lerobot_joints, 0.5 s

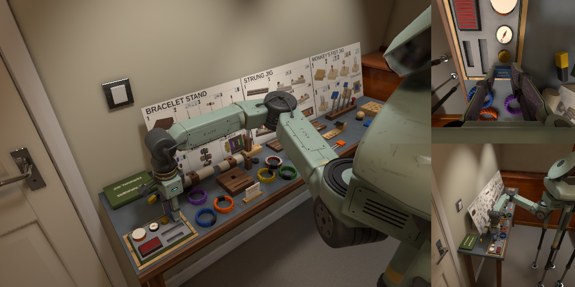R joints 40 102 -87 111 -78 88 -6, 667 129 864, 0 0 -100, 97 -23 0, 31. Torso joints 617. Base. Camera 162 450 1474, 58 -61 -54, -74 -66 -5
{"j1.pos": 40.3, "j2.pos": 102.5, "j3.pos": -87.4, "j4.pos": 111.4, "j5.pos": -77.6, "j6.pos": 87.7, "j7.pos": -5.8, "grip.pos": 26, "t1.pos": 617.4, "forward.pos": 0.0, "left.pos": 0.0, "turn_left.pos": 0.0}

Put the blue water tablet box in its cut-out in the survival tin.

{"j1.pos": 40.2, "j2.pos": 102.0, "j3.pos": -88.1, "j4.pos": 111.5, "j5.pos": -78.1, "j6.pos": 87.3, "j7.pos": -5.7, "grip.pos": 34, "t1.pos": 617.4, "forward.pos": 0.0, "left.pos": 0.0, "turn_left.pos": 0.0}
